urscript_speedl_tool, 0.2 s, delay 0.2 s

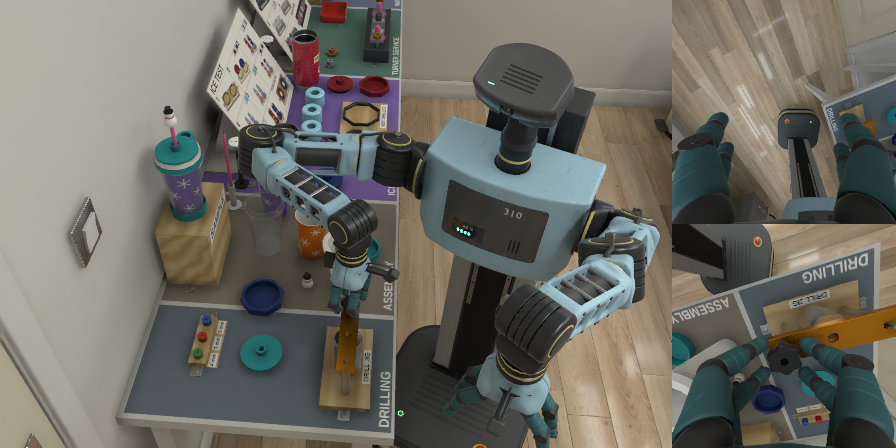R 32 1044 813, 0 100 0, -34 0 -94, 31, tips 19 -23 131, 19 24 131, -19 24 130, -19 -24 131. L 226 826 442, 0 100 0, -88 0 48, 112, tips 19 66 131, 19 -66 131, -19 -66 131, -19 66 131. Base. Camera 1192, 0 71 70, 100 0 0

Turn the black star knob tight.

speedl(in_tool([-0.001, 0.001, 0.002, 0.00, 0.00, -0.11]), a=5) # right
rq_move(183) # right
set_thumb([0.000, 0.000, 0.000]) # right
set_index([0.000, 0.000, 0.000]) # right
set_middle([0.000, 0.000, 0.000]) # right
set_ring([0.000, 0.000, 0.000]) # right
speedl(in_tool([0.000, 0.000, 0.000, 0.00, 0.00, 0.00]), a=5) # left
rq_move(0) # left
set_thumb([0.000, 0.000, 0.000]) # left
set_index([0.000, 0.000, 0.000]) # left
set_middle([0.000, 0.000, 0.000]) # left
set_ring([0.000, 0.000, 0.000]) # left
set_base([0.000, 0.000, 0.00])
